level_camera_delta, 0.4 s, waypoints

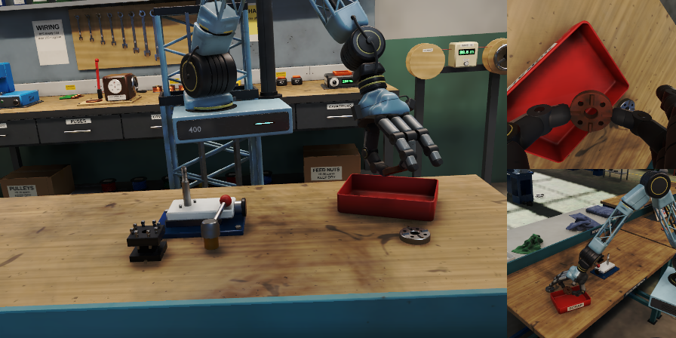R 287 322 993, 17 90 -40, 35 -43 -83, 48, tips 0 -38 162, 30 95 176, 0 34 164, -30 94 176. Base. Camera 410, -2 29 96, 100 6 0

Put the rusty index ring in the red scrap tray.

R504507499501471500485t500521491i500500500m500471488r500500500 B500500500
